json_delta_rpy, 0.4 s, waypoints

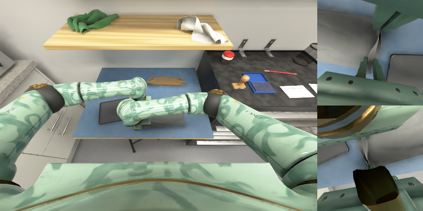R 335 87 857, 16 -4 -99, 3 -100 5, 3. L 426 91 834, -2 -1 -100, -3 100 -1, 17. Base. Head 0 58. Camera 127 0 1381, 53 0 -85, 0 -100 0

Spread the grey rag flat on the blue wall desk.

{"right": {"position": {"x": 0.3, "y": -0.1, "z": -0.1}, "grip": 0.05}, "left": {"position": {"x": -0.3, "y": 2.2, "z": -2.4}, "rotation": {"roll": 2.3, "pitch": 0.5, "yaw": 0.0}, "grip": 0.26}, "base": {"forward": -0.1, "left": -0.1, "turn_left": 0.0}}
